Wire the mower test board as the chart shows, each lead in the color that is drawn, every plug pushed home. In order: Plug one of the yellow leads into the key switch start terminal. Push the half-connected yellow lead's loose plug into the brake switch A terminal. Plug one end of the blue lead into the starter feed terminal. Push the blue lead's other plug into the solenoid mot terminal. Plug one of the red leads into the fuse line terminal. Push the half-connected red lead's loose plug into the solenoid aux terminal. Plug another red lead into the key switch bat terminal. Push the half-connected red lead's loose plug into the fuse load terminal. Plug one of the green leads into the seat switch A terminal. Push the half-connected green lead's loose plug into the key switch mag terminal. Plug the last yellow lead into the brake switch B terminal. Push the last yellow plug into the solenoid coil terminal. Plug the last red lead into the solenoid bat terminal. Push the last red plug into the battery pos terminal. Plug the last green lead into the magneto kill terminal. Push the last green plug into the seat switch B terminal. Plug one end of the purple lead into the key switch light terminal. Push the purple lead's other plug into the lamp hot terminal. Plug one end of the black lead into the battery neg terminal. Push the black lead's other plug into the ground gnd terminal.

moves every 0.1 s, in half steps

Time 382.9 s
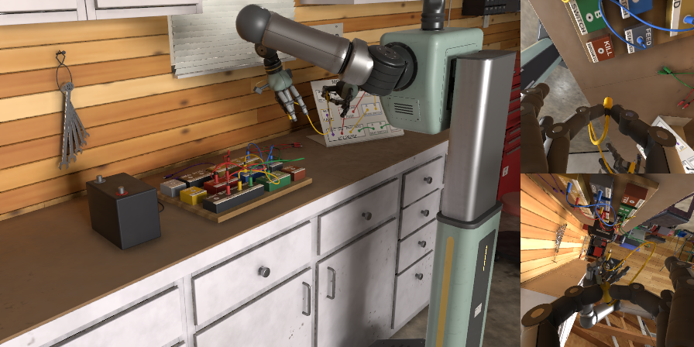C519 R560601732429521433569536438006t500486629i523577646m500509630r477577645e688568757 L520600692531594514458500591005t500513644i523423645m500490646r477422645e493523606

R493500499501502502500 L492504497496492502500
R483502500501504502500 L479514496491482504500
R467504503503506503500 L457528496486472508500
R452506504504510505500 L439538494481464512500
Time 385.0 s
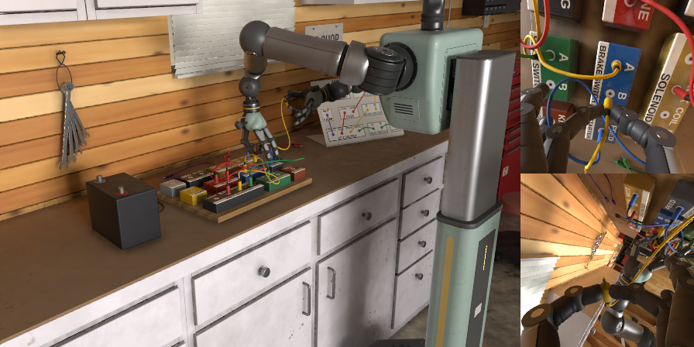C519 R521607738411515457544552427006t500486629i523577646m500509630r477577645e662582759 L490637690505600496421506562005t500513644i523423645m500490646r477422645e495534625

L500506500502500504500
L502508499
L502510499501500502500
L502510499
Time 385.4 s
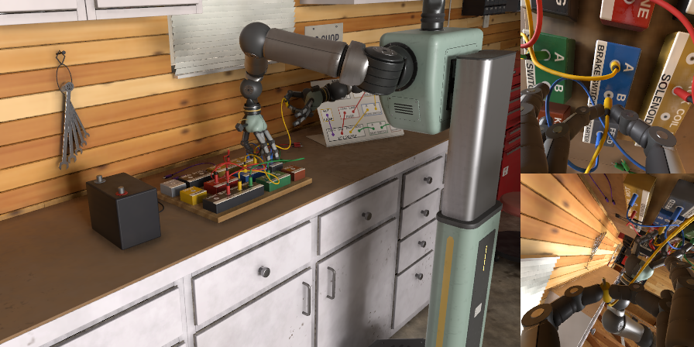C519 R521607738411515457544552427006t500486629i523577646m500509630r477577645e662582759 L490639691503600497421504562005t500513644i523423645m500490646r477422645e495535625

L501510497
L501510497
L501510497
L501510497
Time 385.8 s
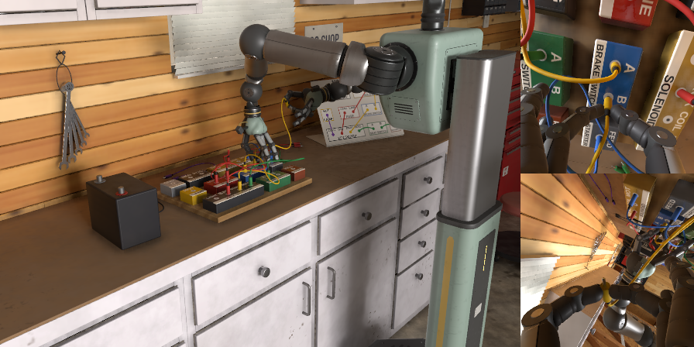C519 R521607738411515457544552427006t500486629i523577646m500509630r477577645e662582759 L490641691503600497421504562005t500513644i523423645m500490646r477422645e495536625

L501512497
L499514498
L499514498
L500516496
